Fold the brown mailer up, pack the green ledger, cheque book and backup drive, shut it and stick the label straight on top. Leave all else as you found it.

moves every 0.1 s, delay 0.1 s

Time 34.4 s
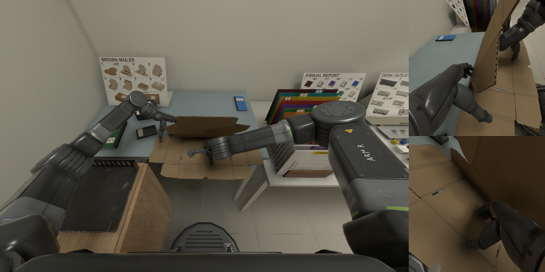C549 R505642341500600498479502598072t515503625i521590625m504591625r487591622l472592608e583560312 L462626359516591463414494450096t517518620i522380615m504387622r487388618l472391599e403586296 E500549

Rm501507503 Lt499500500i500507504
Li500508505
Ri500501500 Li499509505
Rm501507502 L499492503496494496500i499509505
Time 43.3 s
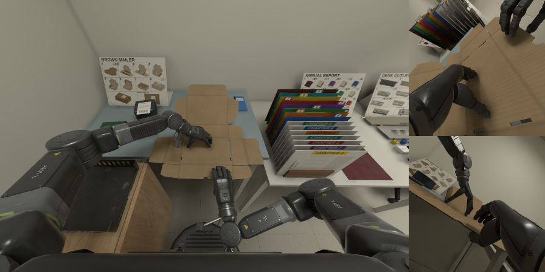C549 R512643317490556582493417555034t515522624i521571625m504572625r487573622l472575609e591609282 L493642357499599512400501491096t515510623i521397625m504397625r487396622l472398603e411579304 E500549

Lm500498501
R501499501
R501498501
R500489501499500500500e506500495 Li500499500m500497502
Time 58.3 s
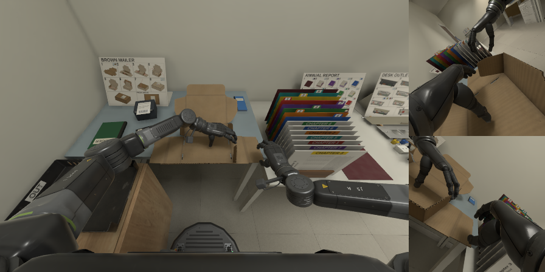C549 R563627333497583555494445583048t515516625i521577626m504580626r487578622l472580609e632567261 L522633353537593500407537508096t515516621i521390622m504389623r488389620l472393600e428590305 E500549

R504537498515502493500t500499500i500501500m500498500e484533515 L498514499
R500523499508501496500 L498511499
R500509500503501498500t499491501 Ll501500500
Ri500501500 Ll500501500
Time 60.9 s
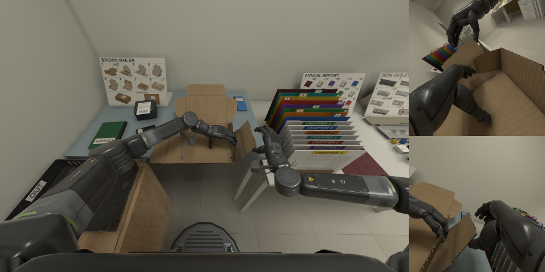C549 R556614345480566573523431569062t514507624i521584625m504584625r487584622l473586609e628572269 L523637354534594501406534507096t515516621i521390622m504389623r488389619l472392599e429590306 E500549

R479496502500500497500l500501500e489504519
R479496501500500490500
R479497501500500488500t503501500
R478498501500500487500t504500500l500501500
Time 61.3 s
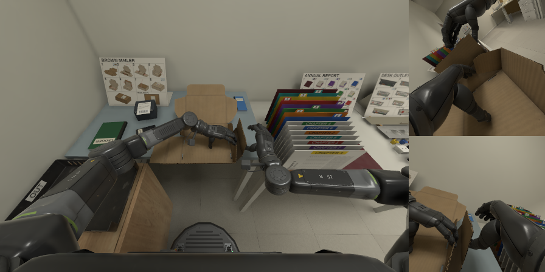C549 R547612345479566573526432569065t512506625i521587625m504587625r487587622l473587609e623574276 L523637354535594501407535507096t515516621i521390622m504390623r488389619l472392599e429591305 E500549

R477501501499500486500t506500500
R481501501499500488500t508500500l499501500 Lt501502499m499497500
R489501501t510499500l499501500
Rt511500500 Lr499498500
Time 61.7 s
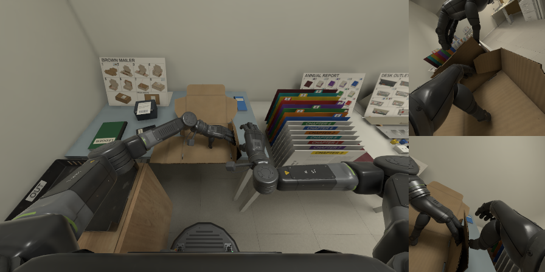C549 R540611345492569572513429569065t510507624i521587625m504587625r487587622l473588609e617577284 L523637354536593501407536507096t515515621i521390622m505391623r488390620l472392599e429591305 E500549

Lt500503500
R506499501500500503500t511499501 Lm499496500
R520496501501500508500t512499501e520488481 Lt500503499m499495499
R532498501501500510500i500499500m500499500r500499500e526484471 Lt500504498r500497499
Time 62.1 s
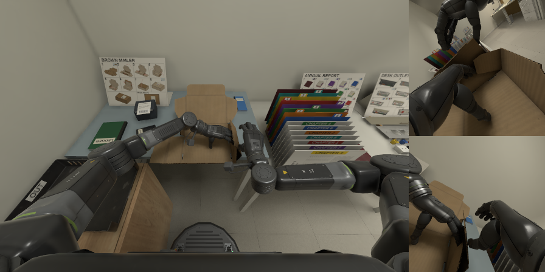C549 R540611345492569572513429569064t514508624i521587625m504587625r487587622l472589609e617577284 L523637354536593501407536507096t515515622i521390622m504391624r487390620l472392599e429591305 E500549

R537503500500500508500e526485466
R536510500500500505500t498502500r500498500l500498500e521488468 Lm499496499r500500499
R534515500t495508500i500496500m500498500 Lm500501500r500501500
R532519500500500500500t495515499i500492500m500496499r500498500l500498500
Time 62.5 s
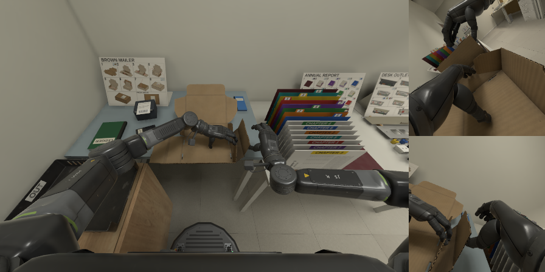C549 R554612345484567572521431569064t521507625i521586625m504586625r487586622l472588609e627571271 L523637354535594501406534507096t515517620i521390622m503387623r487388619l472392599e429590305 E500549

R530522499499500498500t498524497i500487499m500493499 Lm501503500
R523518500500500497500t498497500i500501500m500499500
R511509500 Lt501501499
hold
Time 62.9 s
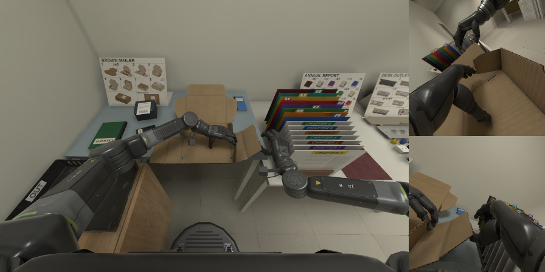C549 R567621345485567572519430569038t516525623i521576625m504581625r487584622l472586609e631569263 L523638354535594501406534507096t515517620i521390622m504389623r487389619l472392599e429590305 E500549

Rt500494500
Lt501501500
R500495501498499495500t500503500i500498500m500499500r500498500l500498500 L497501499
R502487501497497487500t500508499i500496500m500498500 L497486499
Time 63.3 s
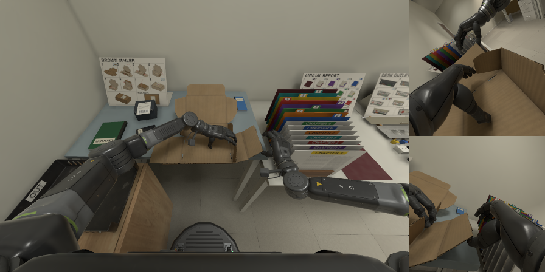C549 R567621345485567573519430569057t515511625i521583625m504583625r487584622l472586609e631569262 L523638354535594501406534507096t515517620i521390622m504389623r487389619l472392599e429590305 E500549

R502480501494495482500t500502500i500499500m500499500 L489473500500499500500t500500501m500499500r500502501l500501501
R500477501492493482500t500499500m500499500l500499500 L473469500502496505500t500495501i500503501m500501500e469475504
R497476502488492486500t500495500i500502500m500501500r500501500l500501500 L460474499502494510500t500485504i500508503m500504501r500503502l500503502
R494476505484492490500 L457476500502493512500t500497502i500503502m500504503
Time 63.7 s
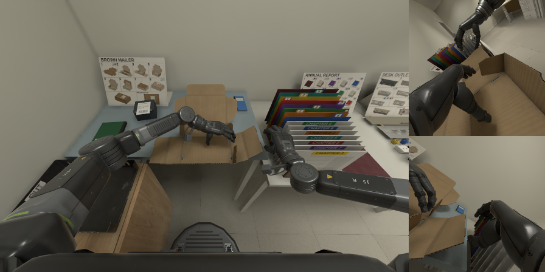C549 R569616345495574567502433574051t515515624i521581625m504582625r487583622l472584609e633563258 L520631353533594502406533506096t515517621i521390622m504389623r487389620l472392600e422585305 E500549

R492476507482491493500t500496500i500503500m500503500r500502500l500503500 L457476501502493513500t500495502i500502501m500501501r500503501l500503502
R491477509481491494500 L458477502502493514500t500507499i500498500l500500501
R489478509481490495500t500496500i500504500m500504500r500504500l501503500e496479516 L458477502502493514500t500500501i500502501m500504501r500504500l500502502
R486480508481489495500 L458478501502493513500m500504501
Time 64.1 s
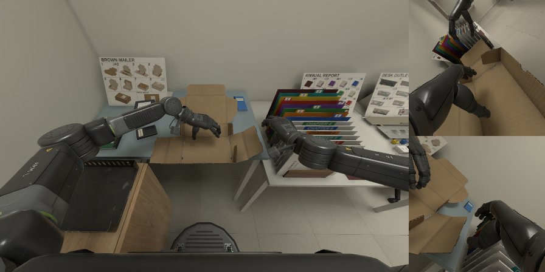C549 R567607347499588548484452586058t515510624i521583625m504583625r487584622l472586609e634556259 L501621354515599508401516497096t515509624i521395624m504392624r487393621l472395602e408572305 E500549

R482485507484486495500t500495500i500504500m500504500r500505500l501503500 L459480499501488509500t500497501i500503501m500504501
R476493505488483496500i500504500m500504500l500503499 L463487496498479503500t500495502i500502501r500501500l500502501e469483483
R472498504490480496500t500496500i500504500m500504500r500504500l500504499 L466491493497472497500t500491502i500504501m500502500r500501500e468487479
R471499504491479496500t500495500i500505500m500505500r500504500l499505498 L467493492497469495500t499499500i500501500
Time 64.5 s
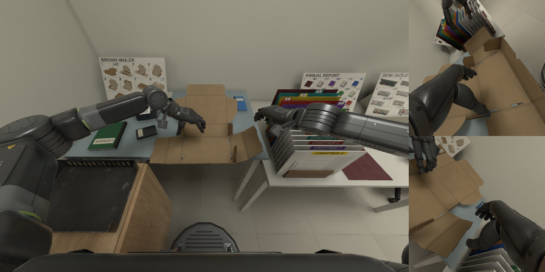C549 R559600350499597523462478590068t515505624i521588625m504588625r487589622l473590609e631548268 L482613354498600509403500477096t516509624i521397625m504396625r487396621l472397603e397562300 E500549

R471499505492479496500i500504500r500504500 L467492492497468495500t499500500i500498499m500501500r500502500l500501501
R471501505491479496500t500494500i500505500m500505500r500505500l500505498 L467493492496468495500t500496501i500498499m500501500
R468504506494476496500e477490531 L471497491497472495500t500501500m500502500r500502500l500499500
R463512507498472496500t500495500i500505500m500505500r500505499l500504498 L477505487499479496500t500496501l500501500
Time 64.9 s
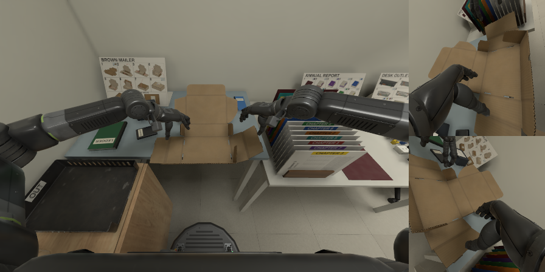C549 R547601352499599510435492576079t515500624i521594625m504593625r487594622l472595607e624543280 L469610351502600505423505436090t515505625i521402627m504398625r488398621l472399604e385560289 E500549

R460519506500469496500t500496500i500504500m500504500r500504499 L482511484499485496500t500502499i500495498m500502500r500502500l500501501
R458521507501467496500t500495500i500505500m500505500r500505500l500504498 L483512483500487496500i500497498m500502500l500499500
R459523506501467496500i500504500m500505500r500504500 L483513483500487496500t500501499m500503500r500502500l500501501
R460525506502469497500t500496500i500504500m500505500r500505500l499506497 L484512483500487496500m500502500l500499500
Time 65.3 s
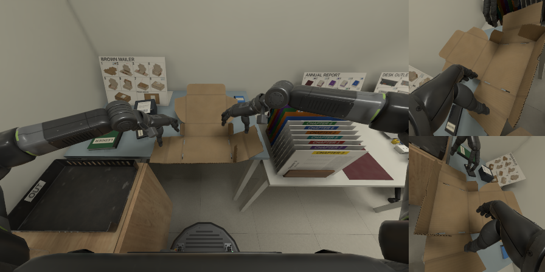C549 R531607355502600508409498541091t515494624i521600625m504599625r487600621l473597606e612545294 L460613346507600505443508418087t515504625i520404627m504400625r488400621l472399604e377561280 E500549

R464532504502477498500 L484511484500488496500t500499500i501496498m500502500r500502500l500503502
R469543501501489499500e468524520 L484511484500488496500l500502501
R479550499e478524511 L485512484500487496500t500498500i501492498r500502500l500503501
R491552499e484526506 L485512485500487497500t500487501i500498499m500504500
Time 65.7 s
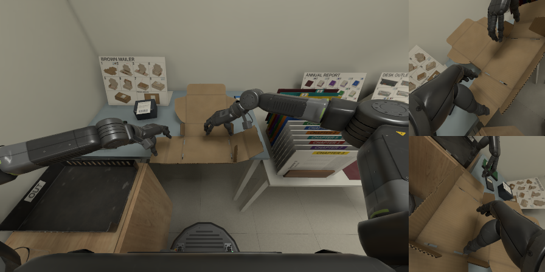C549 R516621357502600510400501510096t515490624i521602626m504604625r487604621l472603603e597555305 L454618339512599507459511409085t515504625i521405627m504402625r488402621l472402606e372564270 E500549

R500544499 L486512485500487497500t500498499i500497498m500502500r500502500l500501501
R502529499 L486511485500487496500t500501499i500501499
R502518499 L485512485500487496500t500504499i500502499m500501500r500502500l500501501
R501514499 L485511485500487497500t500501500
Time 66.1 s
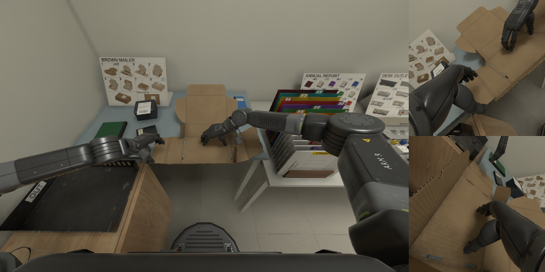C549 R513640357502599510400501510096t515490624i521602626m504604625r487604621l472603603e593566307 L447624333516598510479513403081t515499624i521402626m504405625r488404621l472403606e369565262 E500549

R501511499 L489508488500490497500i500504500
L494504494i500502500
R502509499i500503499
Rt501500500i500504499 L501500502
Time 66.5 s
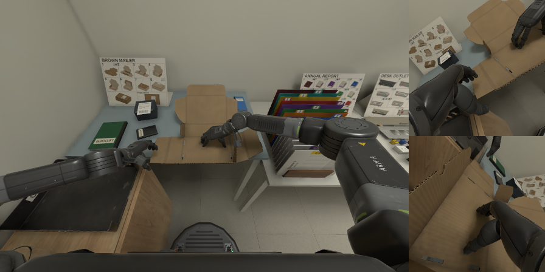C549 R513643358500599511400499510096t514490624i521601626m504603625r487604621l472603603e592568307 L442628330519597513493514401080t515500624i521405625m504406625r488405621l472404607e367566257 E500549

Rm501502501
L501504491501500500500
Ri500503499 L501511472504499500500
Rt501501501m500503502 L501517457505499499500
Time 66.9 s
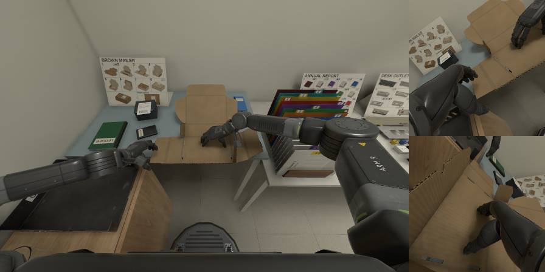C549 R513643358500599511400498510096t515489623i521604625m505603624r487604621l472603603e592568307 L442629328519597513492515401079t515500624i521406625m504406625r488405621l472404607e367566256 E500549

Ri500501500m499503502 L502518452506499498500
Ri500498501 L509520459508499498500
Rt500502501m499504501 L522524471513498498500e507529505
L530529489517497498500
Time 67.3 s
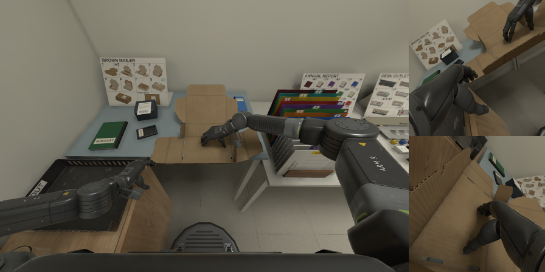C549 R513643359499599512400498510096t515490623i521606624m504602625r487604621l472603603e593569307 L444636311520595523495524403079t515500624i521406625m504406625r488405621l472404607e365567247 E500549

Rm500505500 L529532511519497498500
Rm500505501 L523524527513496498500
L514500538500495500500
Rt501501500 L510479541487493501500
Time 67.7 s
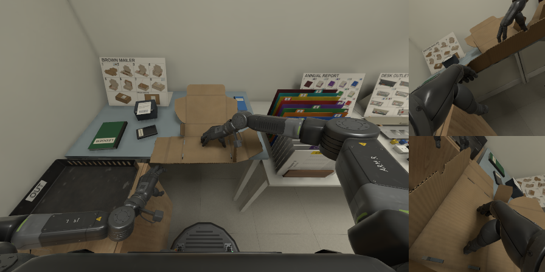C549 R513643358499599512400498510096t515490624i521603625m504603625r487604621l472603603e593568307 L455648313521587545501546411079t515500624i521406625m504406625r488405621l472404607e373587255 E500549

L515472536480493500500
Rm500505500 L524474530478493500500e520495549
Rt501501501 L533479523479496500500
L540485515481498499500
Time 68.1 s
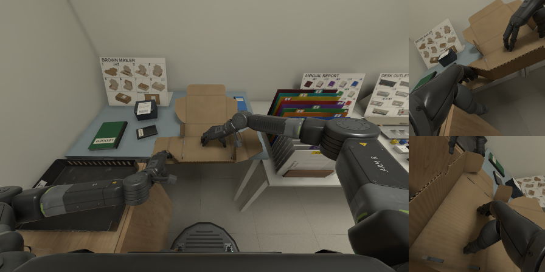C549 R513643359499599512400498510096t515490623i521603625m504603626r487604621l472603603e593568307 L461639327518595525510524403079t515500624i521407626m504406625r488405621l472404607e380587270 E500549

Rm499506500 L542492503484500499500
L539498493487502499500
L530504486490502499500i501499500e524508518
L522506484493502499500e517506511
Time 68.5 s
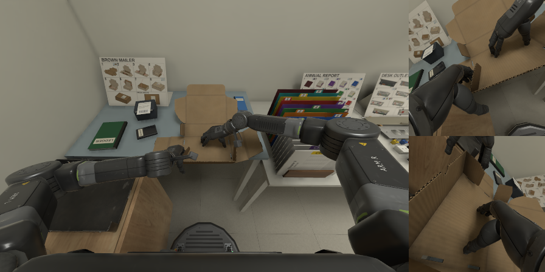C549 R513643358499599512400498510096t515490624i521603625m505603625r487604621l472603603e592568307 L478635328519598502511500401079t515500624i520406625m504406625r488405621l472404607e393590286 E500549

L511505489496501500500
Rm498506500
hold
Rt501500500 Li500501500
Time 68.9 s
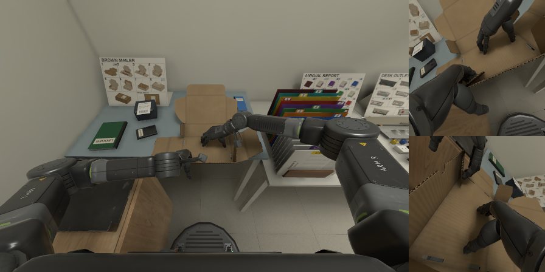C549 R513643358499599512400498510096t515490624i521603625m504604625r487604621l472603603e592568307 L484637323519598495510493401080t515500624i521405625m504406625r488405621l472404607e398591289 E500549

hold
L498499503501500500500
L487494512504499500500i500501500
L477487521508499501500i500502500m500501500r500501500l500501500
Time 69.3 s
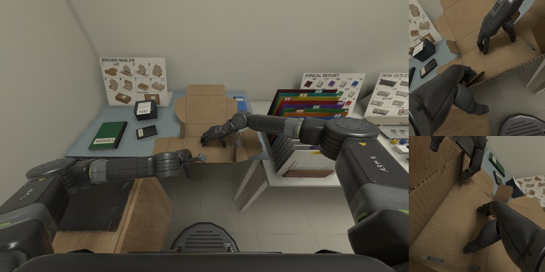C549 R513643358500599512400498510096t515490624i521603625m503605625r487604621l472603603e592568307 L483637324519598497509495401079t515500624i521405625m504406625r488405621l472404607e398591289 E500549

L475472515512502503500
Rm500503501 L481459504513505504500t500503500i500498500m500498500r500498500l500498499
Rt501501500 L489457503510505506500t500504500i500496500m500496500r500496500l500496498e491478505
Ri500501499 L495462513505503508500t500502500i500498500m500498500r500498500l500498499
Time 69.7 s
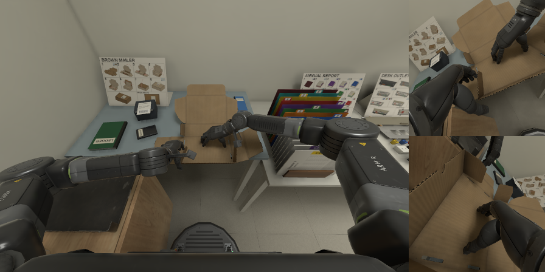C549 R513643358500599512400499510096t515490624i521603625m503606625r487604621l472603603e592568307 L474624329515598512506511401081t515502624i521405625m504406625r488405621l472404606e390585286 E500549

Rm500502501 L504471528498500510500t500505500i500494500m500494500r500494500l500496498
Ri500502499 L509479540493498510500t500502500i500497500m500497500r500498500l500498499
Rt501502500m501501501 L508491547490498507500t500507499i500496500m500492500r500494500l500495497
L503502550488499504500t500502500i500498500m500497500r500498500l500499500
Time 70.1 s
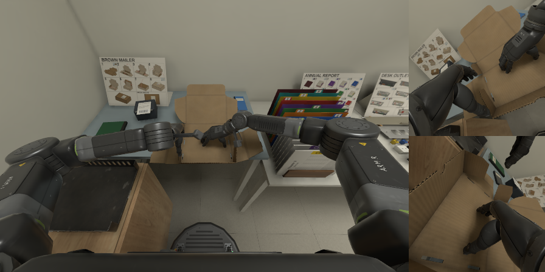C549 R513643358499599512400498510096t515489623i521602625m503605625r487604621l472603603e592568307 L475613339503599510504510401091t515506624i521400625m504401625r488400621l472400605e396577296 E500549

Rt501503500 L498508551487499501500t500507498i500493498m500493499r500493500l500495497e520491516
Rt501505501i500504499m500500501 L497512552487499499500t500502500i500498500m500499500r500498500l500499500e521492515
Ri500504498 L496513554487500499500t500506497i500494497m500494498r500493498l500496497
Rt500505501i500504498 L497513550488500499500t500510495i500491495m500490495r500490495l500493495
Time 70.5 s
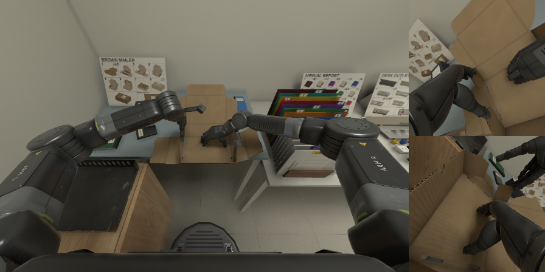C549 R513643358500599512400498510096t516490623i521603625m504606625r487604621l472603603e592568307 L475617362500599488505488401096t515512623i521395624m504395625r488394621l473398603e406574303 E500549

Rt500504501m500499500 L498508532t500513493i500486491m500488493r500488494l500488492
Rt500505502i500498501m500498501 Lt502512493i500486491m500488493r500491495
Rt500516503i500491502m500494501 L498500501501500500500t503507496i500493494r500493495
Rt500528503i499485503m500491501 L498500499t500503498i500496497l499496497
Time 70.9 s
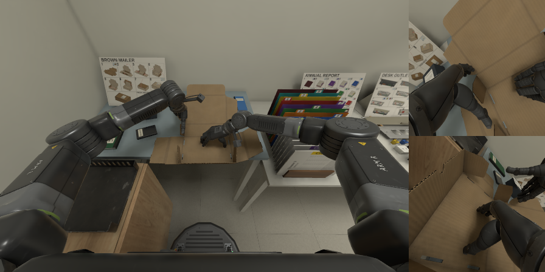C549 R512643358500599511400499510096t516490623i521602625m504605625r487604621l472603603e592568306 L474619373501598479505479402096t516526616i521382617m504381617r487382615l473388597e414573307 E500549

Rt500528504m500490501 Lt500501499i500499499l499496496
Rt501519504i500492502m500493501 Lt498500499l499496496
Rt501508502i500497501m500499500 Lt499500499l499496497
Rt501502500i501499500m500501500
